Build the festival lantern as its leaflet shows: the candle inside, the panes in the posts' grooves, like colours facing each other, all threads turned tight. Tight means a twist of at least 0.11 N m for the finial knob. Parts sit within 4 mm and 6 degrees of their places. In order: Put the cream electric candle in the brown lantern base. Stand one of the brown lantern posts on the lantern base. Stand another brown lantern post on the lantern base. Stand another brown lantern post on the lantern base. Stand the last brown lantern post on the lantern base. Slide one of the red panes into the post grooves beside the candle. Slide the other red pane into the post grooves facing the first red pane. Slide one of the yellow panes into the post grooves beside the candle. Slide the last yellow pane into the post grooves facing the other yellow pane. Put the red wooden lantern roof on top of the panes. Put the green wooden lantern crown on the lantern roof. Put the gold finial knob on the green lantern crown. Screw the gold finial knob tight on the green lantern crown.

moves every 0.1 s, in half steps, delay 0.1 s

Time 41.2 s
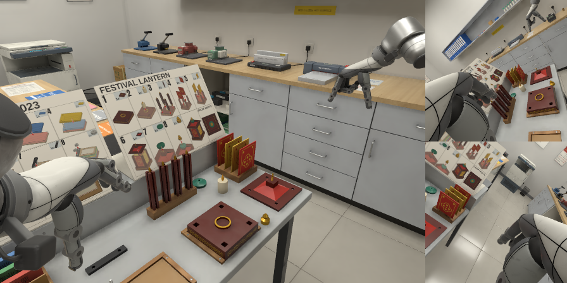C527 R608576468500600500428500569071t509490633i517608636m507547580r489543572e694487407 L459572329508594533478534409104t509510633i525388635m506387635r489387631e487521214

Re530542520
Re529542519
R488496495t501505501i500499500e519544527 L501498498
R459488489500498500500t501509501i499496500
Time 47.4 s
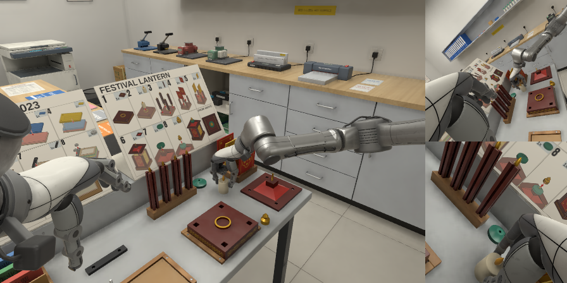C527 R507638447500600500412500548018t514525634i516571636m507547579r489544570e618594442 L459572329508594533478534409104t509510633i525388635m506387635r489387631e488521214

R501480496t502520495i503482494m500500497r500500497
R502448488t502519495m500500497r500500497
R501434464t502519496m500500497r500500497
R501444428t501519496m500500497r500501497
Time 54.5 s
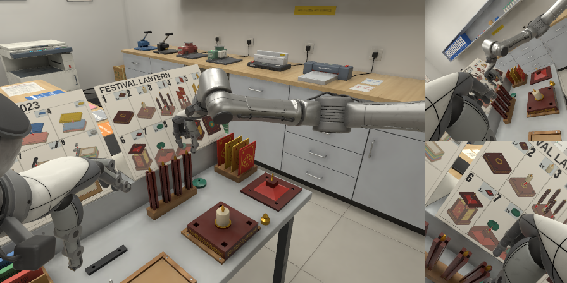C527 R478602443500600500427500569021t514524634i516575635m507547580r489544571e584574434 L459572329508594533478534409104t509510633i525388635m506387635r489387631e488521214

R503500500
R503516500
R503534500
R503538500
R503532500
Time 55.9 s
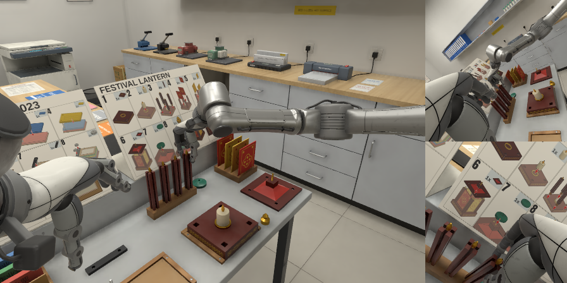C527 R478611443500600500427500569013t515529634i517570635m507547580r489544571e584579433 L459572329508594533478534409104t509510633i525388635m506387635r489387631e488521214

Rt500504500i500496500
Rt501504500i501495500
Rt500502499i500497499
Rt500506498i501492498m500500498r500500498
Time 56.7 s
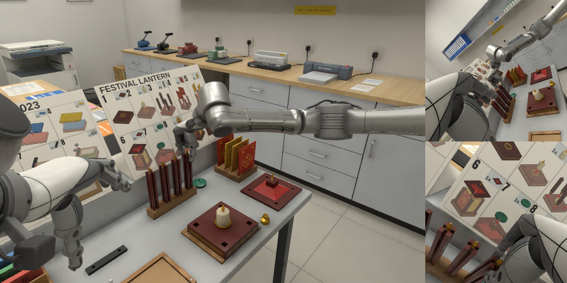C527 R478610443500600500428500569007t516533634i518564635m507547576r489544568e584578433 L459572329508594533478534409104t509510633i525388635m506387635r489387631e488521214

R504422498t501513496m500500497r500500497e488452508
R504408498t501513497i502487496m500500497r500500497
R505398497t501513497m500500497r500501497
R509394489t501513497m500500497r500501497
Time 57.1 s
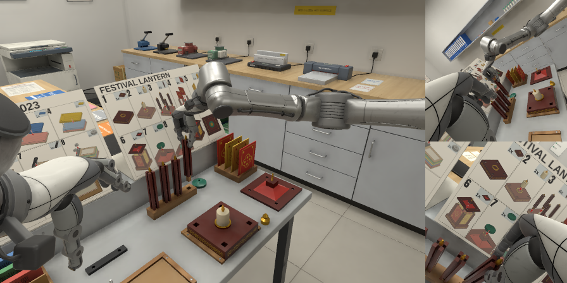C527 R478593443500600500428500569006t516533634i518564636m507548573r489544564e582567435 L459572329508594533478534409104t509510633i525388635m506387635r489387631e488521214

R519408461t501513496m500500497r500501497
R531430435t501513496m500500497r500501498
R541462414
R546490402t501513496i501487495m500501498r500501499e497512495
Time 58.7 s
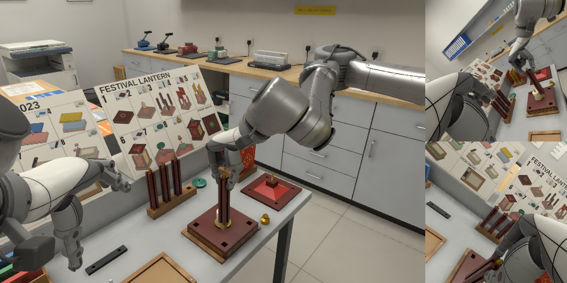C527 R505596381500600501428500569007t516533634i517564635m507549568r489546560e578545435 L459572329508594533478534409104t509510633i525388635m506387635r489387631e488521214

R503526500t501513496
Rt501513496
Rt501513496
Rt501513496i502488496
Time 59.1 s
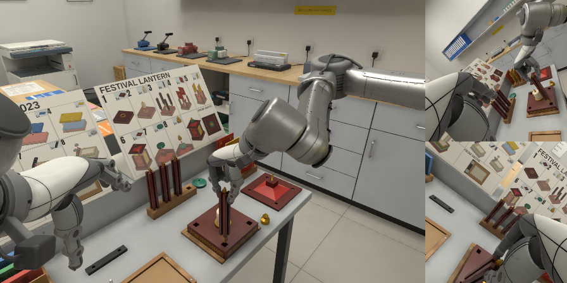C527 R505601381500600500428500569007t516533634i517564635m507549568r489546560e578547435 L459572329508594533478534409104t509510633i525388635m506387635r489387631e488521214

R503500500t501513496
R503504500t501513497
R504510498t501513497
R504512498t501513497
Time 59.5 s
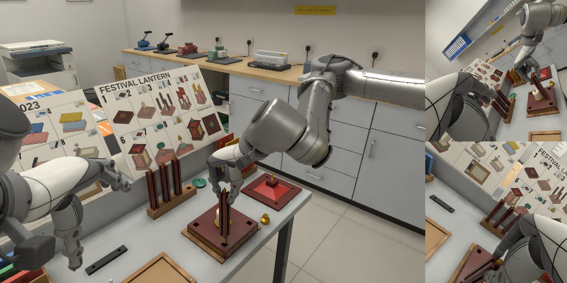C527 R505602381500600500428500569007t516533634i517564635m507549568r489546560e578548435 L459572329508594533478534409104t509510633i525388635m506387635r489387631e488521214

R503512500t501513496
R503516500t501513496
R503520500t501513496
R503522500t501513496
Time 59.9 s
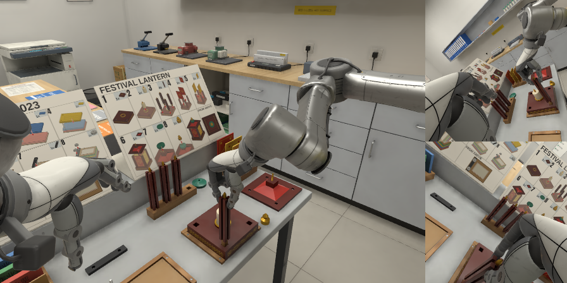C527 R505606381500600500428500569007t516533634i517564635m507549568r489546560e578551435 L459572329508594533478534409104t509510633i525388635m506387635r489387631e488521214

R504520501t501513496
R504510501t501513496
R503502500t501513497
Rt501513497
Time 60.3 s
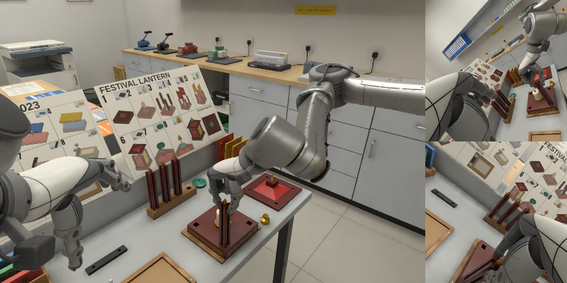C527 R505609381500600500428500569007t516533634i517564635m507549568r489546560e578553434 L459572329508594533478534409104t509510633i525388635m506387635r489387631e488521214

Rt501513497
Rt501510497i501491497
Rt500503499i500497499
Rt500499500i500501500
hold
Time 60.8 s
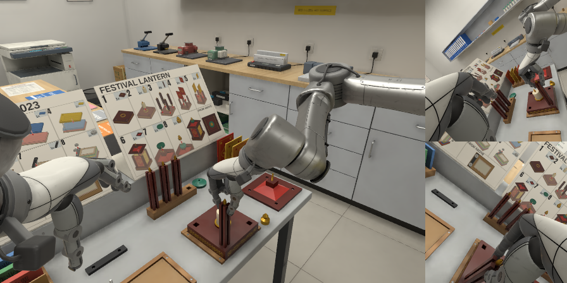C527 R505609381500600500428500569009t515532634i517565636m507549568r489546560e578553434 L459572329508594533478534409104t509510633i525388635m506387635r489387631e488521214

Rt500499500
Rt500499500i500501500
Rt500497500i500503500
Rt499494500i499509500m500499503r500499503
Rt499493500i499510500m500499505r500498506
Rm500499508r500498508
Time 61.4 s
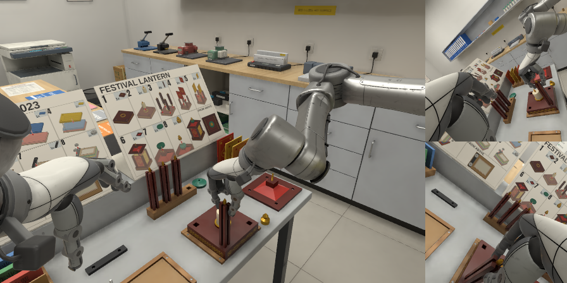C527 R505610381500600500428500569017t515527634i517572636m507548569r489545562e578553434 L459572329508594533478534409104t509510633i525388635m506387635r489387631e488521214

Rt500499500m500499508r500499506
Rm499500506r500499505
hold
Rm500500502
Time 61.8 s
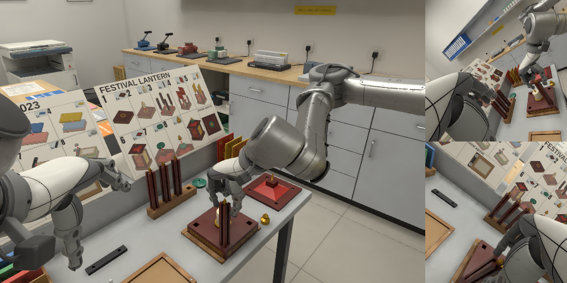C527 R505610381500600500428500569021t514525634i516577636m507547578r489543570e578553434 L459572329508594533478534409104t509510633i525388635m506387635r489387631e488521214

R503492500m500500502
R503468500
R502444504e500458503
R492434519
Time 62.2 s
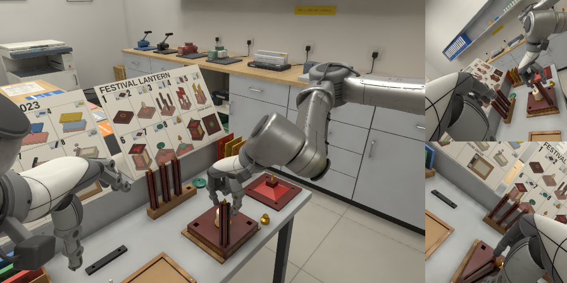C527 R505605381500600500428500569021t514525634i516577636m507547580r489543571e578548435 L459572329508594533478534409104t509510633i525388635m506387635r489387631e488521214

R478436539
R460456566
R447480584
R443494593e515498513
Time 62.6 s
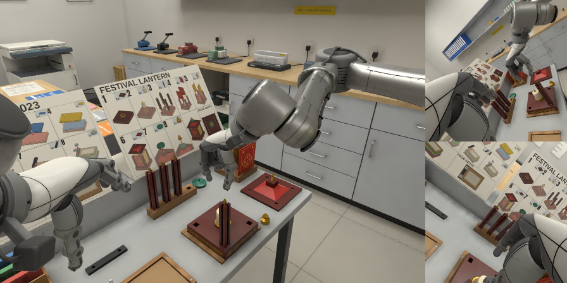C527 R498594392501600500428500569021t514525634i516577636m507547580r489543571e582543437 L459572329508594533478534409104t509510633i525388635m506387635r489387631e488521214

R443498593e509498508 Le495504503
R444498591e505504504
R443498593e497506497
R441498594e492502494
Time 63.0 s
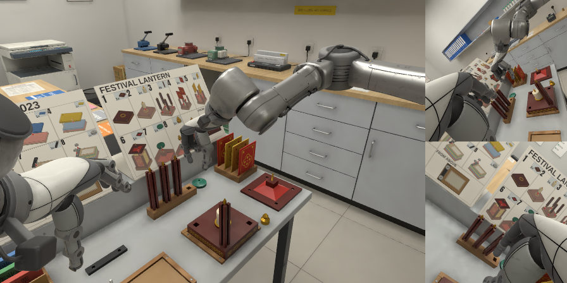C527 R485594412501600500427501569021t514525634i516577636m507547580r489543571e582542438 L459572329508594533478534409104t509510633i525388635m506387635r489387631e488521214

R444504591 Le496504502
R447512584
R458522572
R475538545
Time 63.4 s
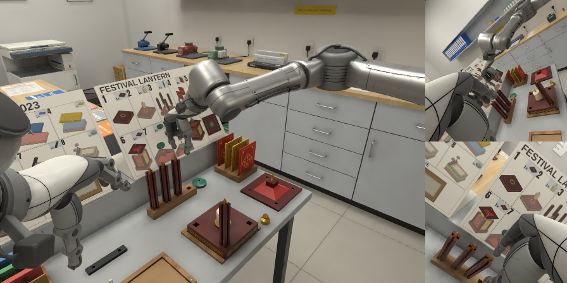C527 R473596431501600499428501569021t514525634i516577636m507547580r489543571e579543435 L459572329508594533478534408104t509510633i525388635m506387635r489387631e488521214

R490538518
R502526504
hold
hold
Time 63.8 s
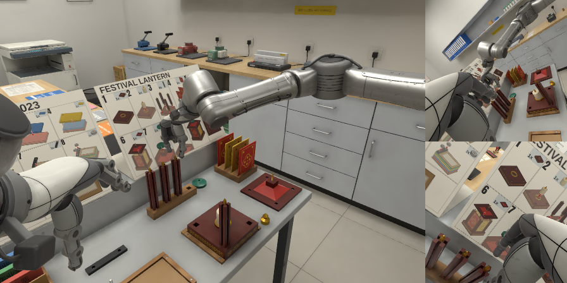C527 R470602435501600500428501569021t514525634i516577636m507547580r489543571e578547435 L459572329508594533478534409104t509510633i525388635m506387635r489387631e488521214

hold
hold
hold
R501498498
hold
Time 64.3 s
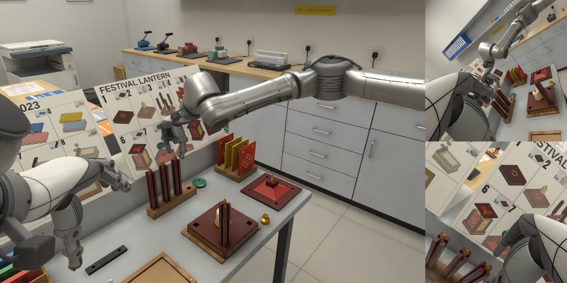C527 R470602435500600500428500569021t514525634i516577636m507547580r489543571e578548435 L459572329508594533478534409104t509510633i525388635m506387635r489387631e488521214

hold
hold
R504516498
R504534498
R503540500
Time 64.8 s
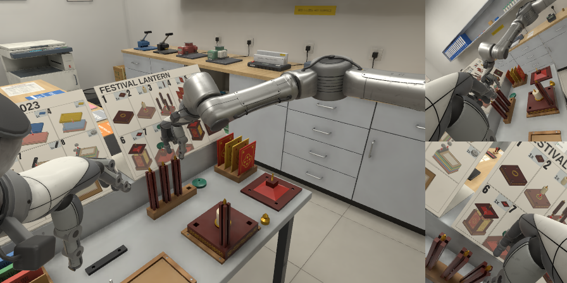C527 R470605435500600500427500569021t514525634i516577636m507547580r489543571e578550434 L459572329508594533478534409104t509510633i525388635m506387635r489387631e488521214

R503532500
R503516500
R503502500
hold
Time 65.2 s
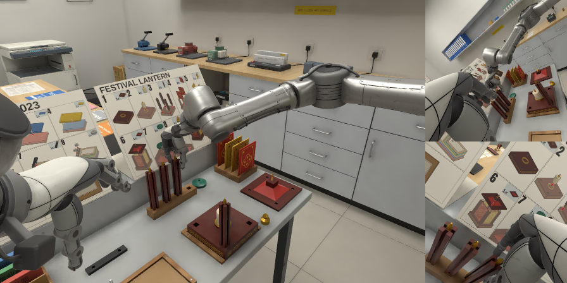C527 R470611435500600500428500569021t514525634i516577636m507547580r489543571e577553434 L459572329508594533478534409104t509510633i525388635m506387635r489387631e488521214

hold
Rt501502500i500497500
Rt501505500i500494500
Rt501505500
Rt501505500i500494500
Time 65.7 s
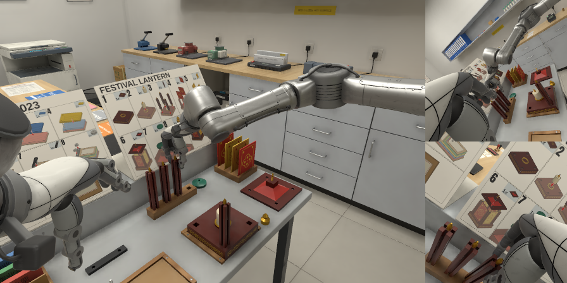C527 R470611435500600500428500569015t515529634i517572636m507547580r489543571e578553434 L459572329508594533478534409104t509510633i525388635m506387635r489387631e488521214

Rt501504500i500494500
Rt501504500i500494500
Rt500504500i500494500
Rt501504500i501493500
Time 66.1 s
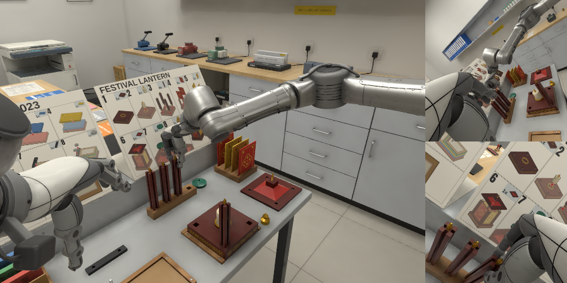C527 R470611435500600500428500569008t516533634i517567636m507547580r489543571e578553434 L459572329508594533478534409104t509510633i525388635m506387635r489387631e488521214

Rt500504499i501494498
Rt501509497i502491496m500500497r500501498
R503496500t501514496i502488495r500500497
R503472500t501514496m500500496r500500497
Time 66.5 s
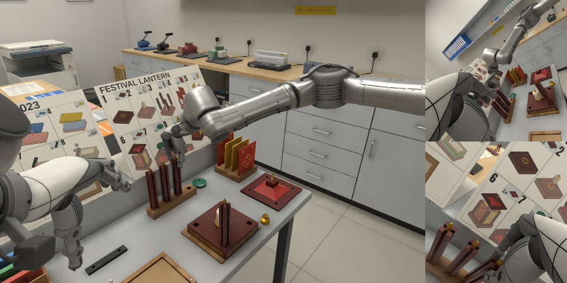C527 R470611435500600500428500569006t516534634i517565635m507547578r489544569e578553434 L459572329508594533478534409104t509510633i525388635m506387635r489387631e488521214

R507448498t501513496i501487496m500500497r500500497
R520438488t501513496m500500497r500500497e509462511 Le495506503
R541440477t501513496i502487496m500500497r500500497
R565456460t501512497m500500497r500501497
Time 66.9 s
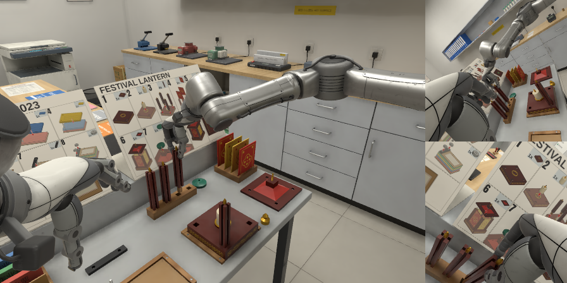C527 R474599432500600501428499569006t516534634i517565636m507548574r489544565e581546437 L459572329508594533478534409104t509510633i525388635m506387635r489387631e488521214

R585476446t501512497m500500497r500501497
R594488441t501513497m500500497r500501497e550492534
R596492442498500499500t501513496m500500497e546490526
R594494441t501513496m500500497r500501498e540492521 Le496510502
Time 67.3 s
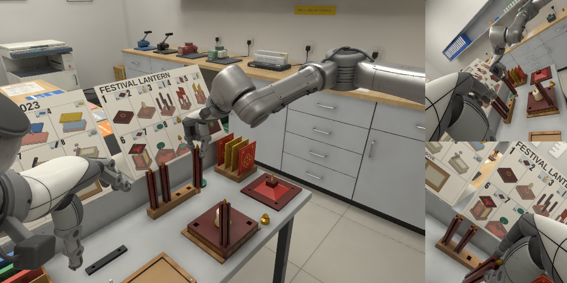C527 R493595420498600501428498569006t516534634i517564636m507548571r489545562e592543444 L459572329508594533478534409104t509510633i525388635m506387635r489387631e488521214

R593496440t501513496m500501497e536498520
R593492440t501513496r500502499e531490516
R594500441t501513496
R589506444t501513496
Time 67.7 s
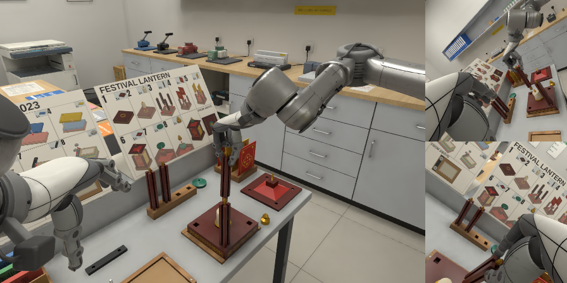C527 R512594407498600501428498569007t516534634i517565636m507549568r489547560e600542448 L459572329508594533478534409104t509510633i525388635m506387635r489387631e488521214

R577518452t501513496
R549532470t501513497
R520538488t501513497
R507526495t501513496
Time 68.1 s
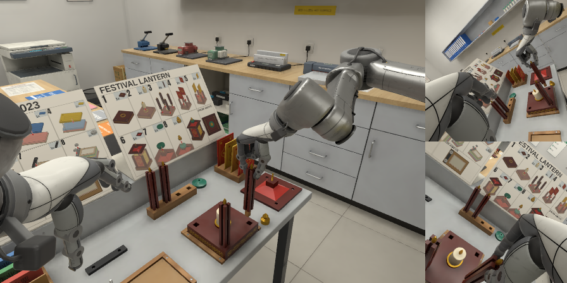C527 R523600400499600500428499569007t516534634i517564636m507549568r489547560e602547449 L459572329508594533478534409104t509510633i525388635m506387635r489387631e488521214

R504508498
hold
Rt501513496
Rt501513497
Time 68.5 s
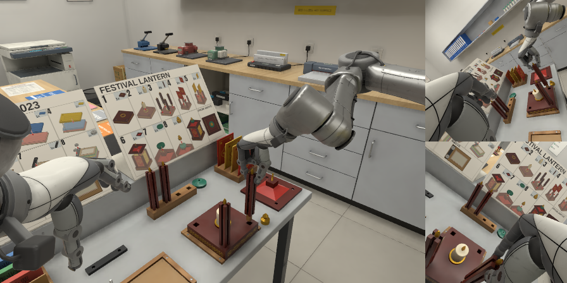C527 R523601400500600500428500569007t516534634i517565636m507549568r489547560e602548449 L459572329508594533478534409104t509510633i525388635m506387635r489387631e488521214

R504504501t501513497
R507510501t501513496
R507514498
R504514498e498506499
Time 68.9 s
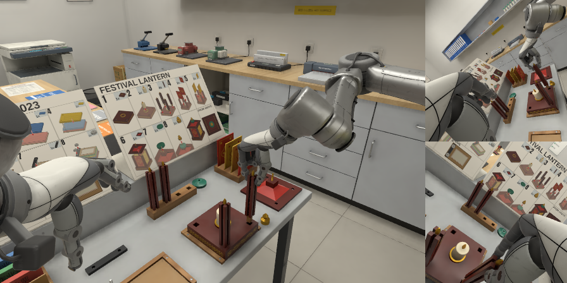C527 R524603400500600500428500569007t516534634i517565636m507549568r489547560e602549449 L459572329508594533478534409104t509510633i525388635m506387635r489387631e488521214

R503516500
R503520500
R503524500
R503520500
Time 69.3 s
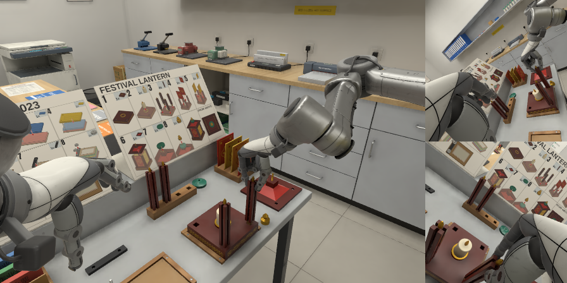C527 R524608400500600500428500569007t516534634i517565636m507549568r489547560e602552449 L459572329508594533478534409104t509510633i525388635m506387635r489387631e488520214

R503512500
hold
hold
hold
Rt501509497i501491497
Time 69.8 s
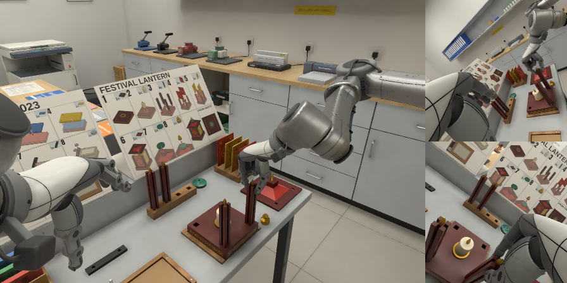C527 R523609399500600500428500569007t516534634i517565635m507549568r489547560e602553449 L459572329508594533478534409104t509510633i525388635m506387635r489387631e488520214

Rt500503499i500497499
Rt500499500i500501500
hold
R504500501i500501500
Rt500499500
Rt500497500i500503500
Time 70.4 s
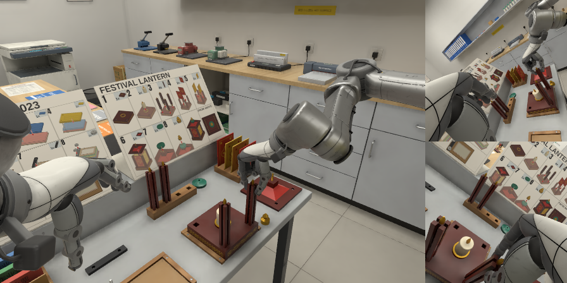C527 R524610400500600500428500569009t516532634i517567636m507549568r489547560e602553449 L459572329508594533478534409104t509510633i525388635m506387635r489387631e488520214

Rt499493500i500508500m500499503r500499503
Rt499492500i500510500m500500505r500497506
Rt499495500i499507500m500499508r500497507
Rm500499508r500498507
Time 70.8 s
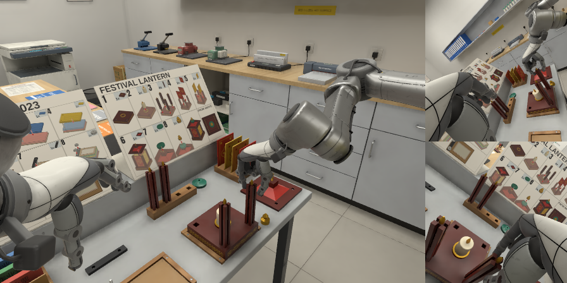C527 R524610400500600500428500569021t514525634i517576636m507548573r489544566e602553449 L459572329508594533478534409104t509510633i525388635m506387635r489387631e488520214

Rm500500502
Rm500500502r500500503
Rm500500502
R503494500m500499504
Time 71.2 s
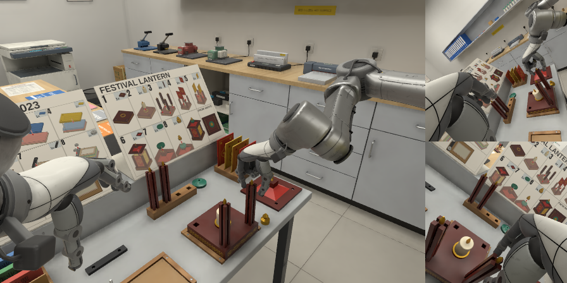C527 R524610400500600500428500569022t514524634i516577636m507547577r489543571e602553449 L459572329508594533478534409104t509510633i525388635m506387635r489387631e488520214

R503472500m500500502
R500448500m500500502
R490434505
R474434512
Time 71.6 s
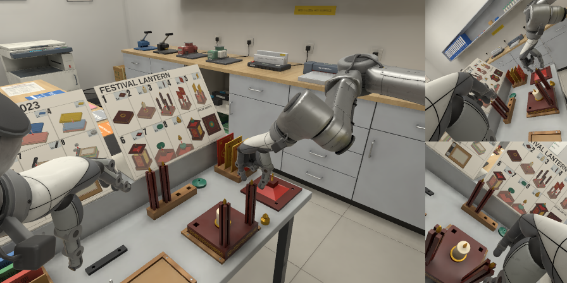C527 R523600400499600500428500569022t514524634i516577636m507547580r489544571e602547449 L459572329508594533478534409104t509510633i525388635m506387635r489387631e488520214

R445454524e480464493
R421478535e469478487
R411490540
R408496540
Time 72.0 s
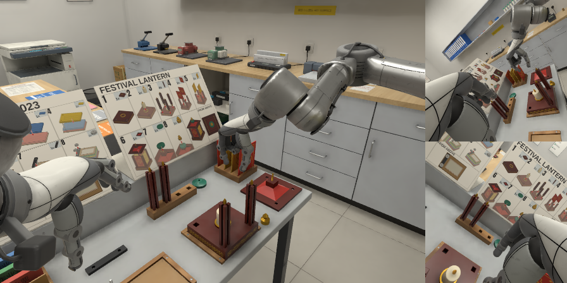C527 R507594407501600500428501569022t514524634i516577636m507547580r489544571e596542446 L459572329508594533478534408104t509510633i525388635m506387635r489387631e488520214

R411496540
R413498541
R411498540e449500467
R410498539
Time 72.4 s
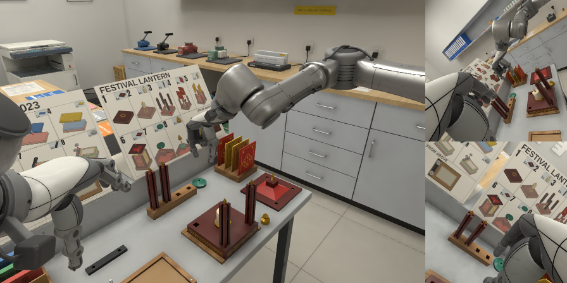C527 R487594416501600499428501569022t514524634i516577636m507547580r489544571e585542440 L459571329508594533478534408104t509510633i525388635m506387635r489387631e488520214

R411500540
R413504541
R422514536
R437526528
